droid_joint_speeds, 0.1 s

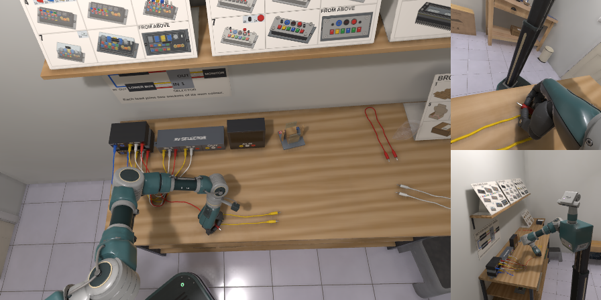R joints 63 20 129 87 -97 -84 151, 123 -453 4, -23 -4 -97, -20 98 0, 0, tips 18 34 106, 19 55 108, 7 43 71, -10 40 63, -21 39 57. Torso joints 852. Base. Camera -161 -434 1276, 38 -18 -91, -61 -79 -10

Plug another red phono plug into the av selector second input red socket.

[0.13, -0.15, -0.07, 0.02, -0.01, -0.05, 0.17, 1.00, -0.010, -0.033, 0.027, -0.014, 0.021, 0.033, 0.000, 0.000, 0.000, 0.000, 0.000, 0.000, 0.007, 0.010, -0.016, 0.000, 0.000, 0.000, 0.00]
